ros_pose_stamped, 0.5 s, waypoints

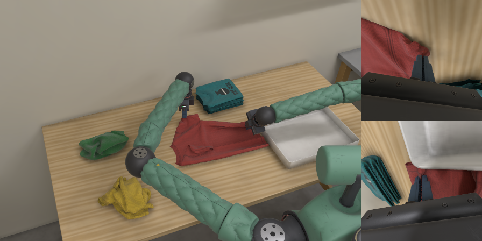R 756 -57 22, 57 1 -82, -82 0 -57, 4. L 919 214 49, 0 0 -100, 91 -41 0, 2. Base. Camera -450 739 1389, 68 -25 -68, -35 -94 -1
right_pose: {position: {x: 0.7564, y: -0.0569, z: 0.0225}, orientation: {x: -0.677, y: 0.672, z: -0.211, w: 0.215}}
right_gripper: {position: 0.0040}
left_pose: {position: {x: 0.9189, y: 0.2135, z: 0.0494}, orientation: {x: -0.840, y: -0.543, z: -0.001, w: 0.000}}
left_gripper: {position: 0.0022}
base: {forward: 0.0000, left: 0.0000, turn_left: 0.000}

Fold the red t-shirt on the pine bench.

right_pose: {position: {x: 0.7560, y: -0.0574, z: 0.0228}, orientation: {x: -0.676, y: 0.672, z: -0.212, w: 0.215}}
right_gripper: {position: 0.0064}
left_pose: {position: {x: 0.8577, y: 0.1980, z: 0.1153}, orientation: {x: -0.793, y: -0.607, z: -0.044, w: -0.030}}
left_gripper: {position: 0.0008}
